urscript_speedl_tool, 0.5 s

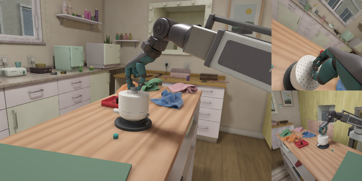R 0 135 681, 0 100 0, -76 0 65, 22, tips 14 29 122, 24 67 123, 6 65 122, -8 29 70, -17 31 62. Base. Camera 284, 1 22 98, 100 -3 0

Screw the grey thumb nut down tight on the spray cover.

speedl(in_tool([0.001, -0.001, -0.001, -0.01, 0.00, 0.43]), a=5)
rq_move(238)
set_thumb([0.000, -0.007, 0.002])
set_index([0.000, 0.002, 0.000])
set_middle([0.000, 0.002, 0.001])
set_ring([0.000, -0.001, -0.007])
set_little([0.000, 0.000, -0.007])
set_base([0.000, 0.000, 0.000])
